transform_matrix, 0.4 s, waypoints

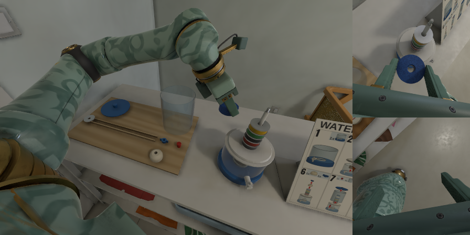R 297 -386 736, 0 0 -100, -13 -99 0, 110. L 497 120 1091, 40 -39 -83, -69 -72 0, 51. Base. Head 36 42. Camera 151 49 1336, 60 44 -67, 59 -81 0
right matrix: 0.991 -0.135 -0.004 0.297 -0.135 -0.991 -0.004 -0.386 -0.003 0.005 -1.000 0.736; gripper: 0.110
left matrix: 0.599 -0.693 0.402 0.497 -0.572 -0.721 -0.391 0.120 0.561 0.004 -0.828 1.091; gripper: 0.051
base: 0.000 0.000 0.000
head: 0.632 0.738

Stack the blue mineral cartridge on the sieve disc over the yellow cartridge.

right matrix: 0.991 -0.135 -0.003 0.296 -0.135 -0.991 -0.003 -0.386 -0.003 0.003 -1.000 0.736
left matrix: 0.608 -0.677 0.416 0.536 -0.560 -0.736 -0.380 0.045 0.563 -0.002 -0.826 1.122; gripper: 0.041
head: 0.630 0.739
